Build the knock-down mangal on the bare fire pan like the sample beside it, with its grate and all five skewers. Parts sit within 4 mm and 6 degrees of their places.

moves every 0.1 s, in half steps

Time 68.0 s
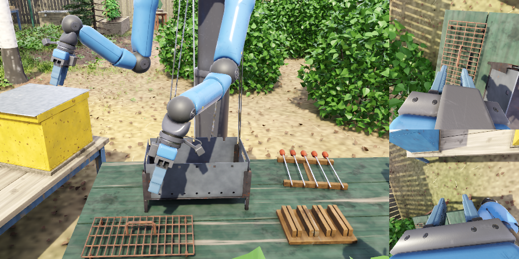C523 R366589570468592478504525597040e442577622 L471629450467591474495526596036e527567538

B512491490
B506496495
hold
hold
hold
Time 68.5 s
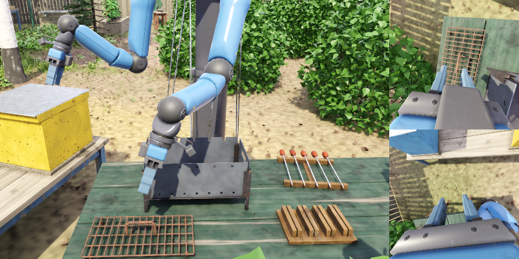C523 R364588571468592478505525597040e438577621 L467629450467591474496526596036e522567536

hold
hold
hold
hold
hold
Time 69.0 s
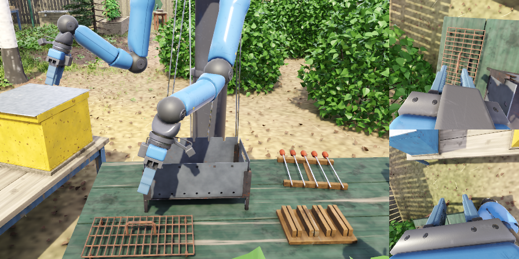C523 R363589570468592478505525597040e438577621 L466629449467591474496526597036e522567536

hold
hold
R500506500e500508500 L500506500e500508500
R498522500e500522500 L498522500e500522500
R498540500e502536502 L498538500e500536500
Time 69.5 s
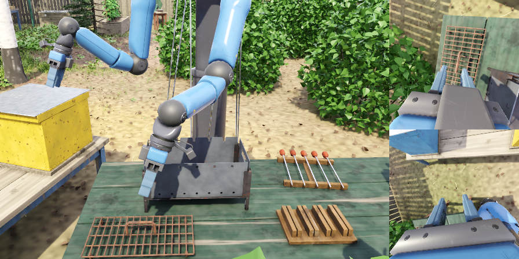C523 R363592571468592478505525597040e438579621 L467632449467591474496526596036e522570536

R500548500e504542502 L500548500e500540500
R502550500e504542504 L502550500e500540498
R502542500e502540502 L502542500e500540500
R500534500e498540498 L500534500e500540500
R500522500e493536495 L500522500e500538502
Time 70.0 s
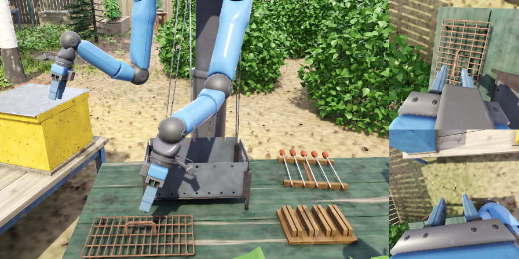C523 R363604570468592478505525597040e439590622 L467644449467591474496526596036e522581535

hold
hold
hold
hold
hold
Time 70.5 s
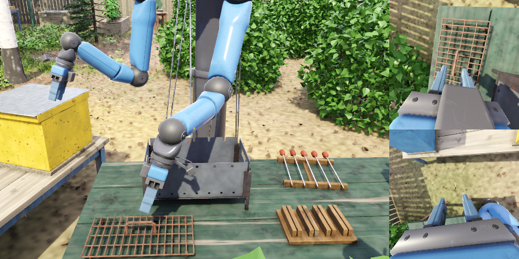C523 R363604570468592478505525597040e438593621 L467644449467591474496526596036e522583536

L500500504
L501498506
hold
hold
hold
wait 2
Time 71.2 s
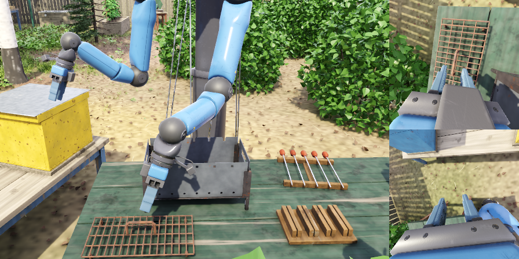C523 R363604570468592478505525597040e438593621 L467644450467591474496526596036e522584536

L498510498
L493522495
L487534491
L485540489
L487538487
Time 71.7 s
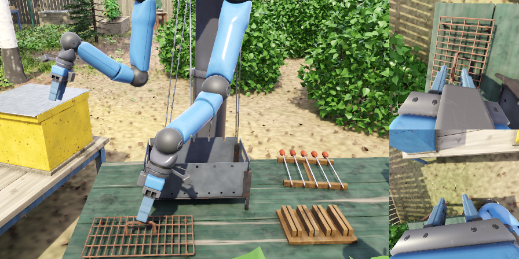C523 R363604570468592478505525597040e438593621 L464651448467591474496526597036e520581533

L489534489
L489528493
L491522495
hold
L500502498
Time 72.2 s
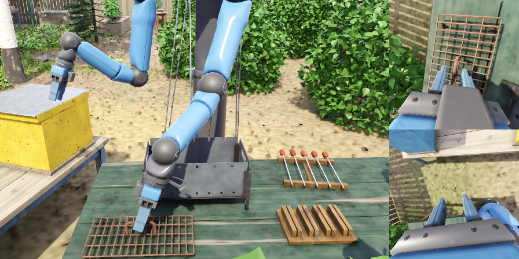C523 R363604570468592478505525597040e438593621 L462658446467591474496526597036e517577528

hold
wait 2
L500500500500500500464
hold
hold
L500498502
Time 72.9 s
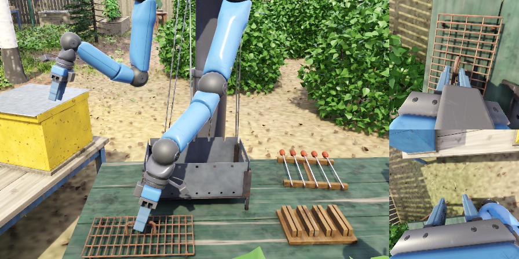C523 R363604570468592478505525597040e438593621 L462658446467591474496526597015e517577527

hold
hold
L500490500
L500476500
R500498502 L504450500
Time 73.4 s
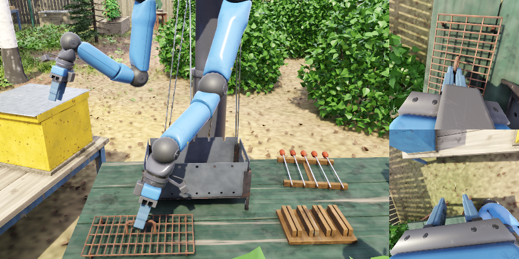C523 R363604570468592478505525597040e438593621 L462657446467591475496526597008e517578529

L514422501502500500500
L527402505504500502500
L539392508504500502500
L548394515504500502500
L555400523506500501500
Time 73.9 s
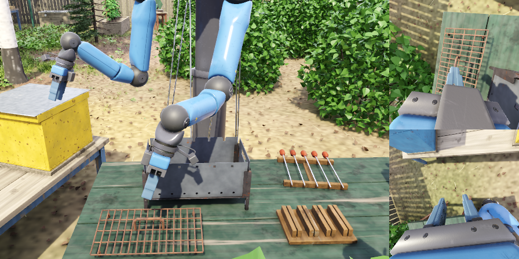C523 R363604571468592478505525597040e438593621 L470631448466591477496523597000e523583534

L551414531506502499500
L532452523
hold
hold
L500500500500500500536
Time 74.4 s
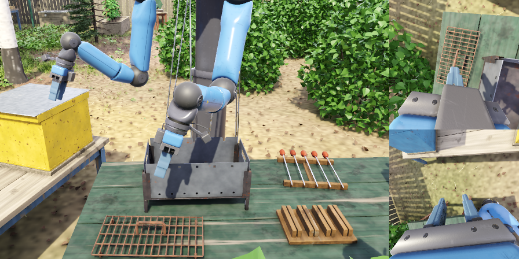C523 R363604571468592478505525597040e438593621 L477620452466592480497521598000e526584536

hold
hold
hold
hold
hold
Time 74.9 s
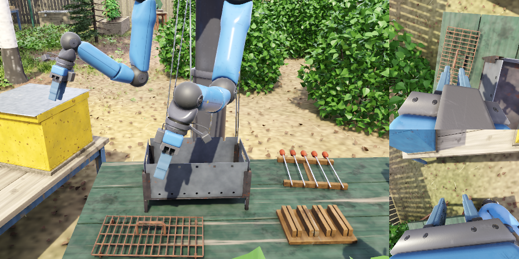C523 R363604571468592478505525597040e438593621 L477619452466592479497521598029e526584536

hold
hold
hold
hold
L498516498
L493534495498502500500
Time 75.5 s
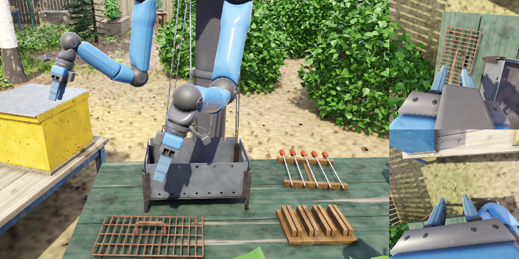C523 R363604571468592478505525597040e438593621 L477622452466592479497521598036e526584536

L489556493496502500500
L489574489496502500500
L487582489496504498500
L487580489496504498500
L487576489496504500500
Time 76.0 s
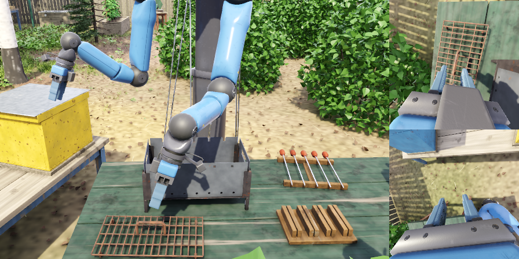C523 R363604570468592478505525597040e438593621 L473643449466591478500524597036e525584536

L487570489496502500500
L485558489
L485546489498500500500
L487536489
L491528493
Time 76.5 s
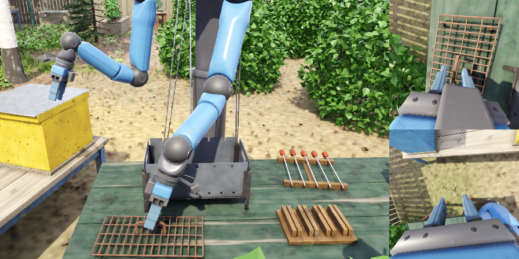C523 R363604570468592478505525597040e438593621 L469657446466591476501526597036e522580530

L494514497
L498504500
hold
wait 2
L500500500500500500464
hold
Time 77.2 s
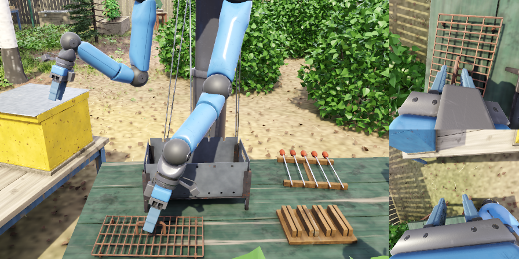C523 R363604570468592478505525597040e438593621 L469658446466591476501526597036e521579529

hold
hold
hold
L500498500
L500488500
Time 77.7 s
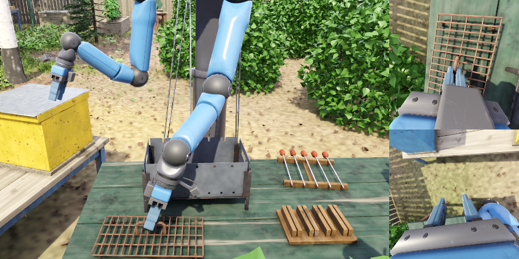C523 R363604570468592478505525597040e438593621 L469658446466591476501526597008e521579529

L500472500
L504442500500500500500
L512408503502500500500
L525388508506498501500
L535382512510496501500
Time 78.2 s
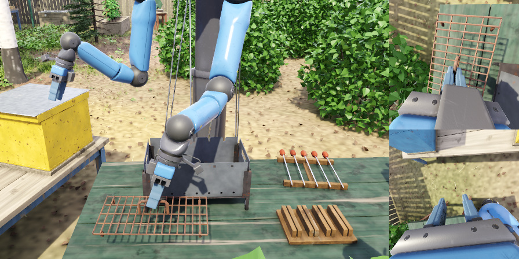C523 R363604570468592478505525597040e438593621 L473637447466592479500522598008e523582533

L545384524512496499500
L550386535512498499500
L552402555510500497500
L553422581506502495500
L553444601502504496500
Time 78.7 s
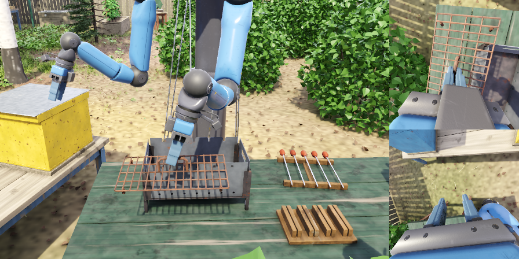C523 R363604570468592478505525597040e438593621 L485613459469594486499515599008e529586538

L548466614498504496500
L542480618494502499500
L540486621492498503500
L540492617490496505500
L538496613488494505500
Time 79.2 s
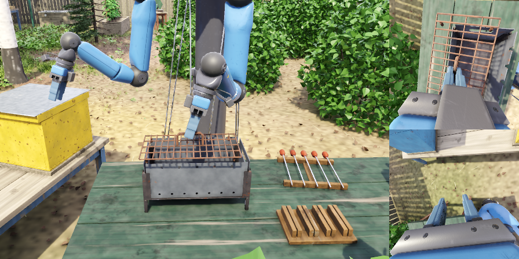C523 R363604570468592478505525597040e438593621 L498608494468592478498522597008e539593568

L532504593490496503500
L520516562494498503500
L509518531498498502500
hold
hold
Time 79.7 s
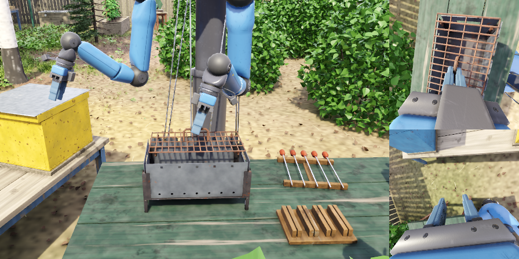C523 R363604571468592478505525597040e438593621 L502611505467591474495526596008e547592588

hold
hold
hold
hold
hold
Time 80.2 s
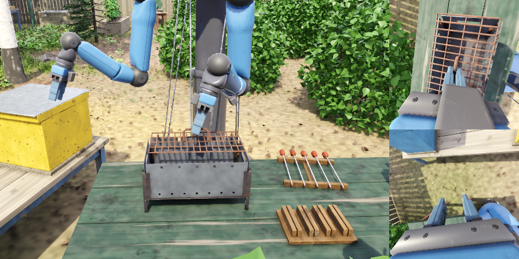C523 R363604571468592478505525597040e438593621 L502611505467591474496526596008e546592587

L500502502504500500500
L500508502508500501500
L500522502
L500536502
L502548502
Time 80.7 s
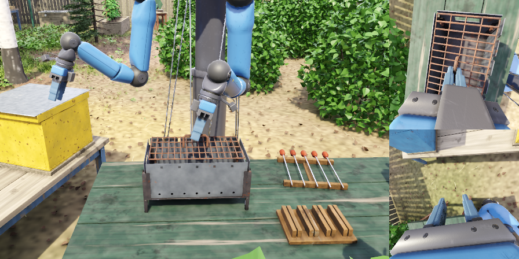C523 R363604570468592478505525597040e438593621 L501618505467591477496522597008e547592588

L502554502
L502558502
L500558500
L500558500
L500556502
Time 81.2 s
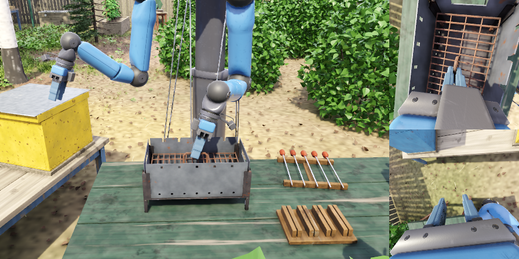C523 R363604570468592478505525597040e438593621 L501635505467592477495522597008e548591593

L502548502
L502540502
L502528502
L500516502
L500510500
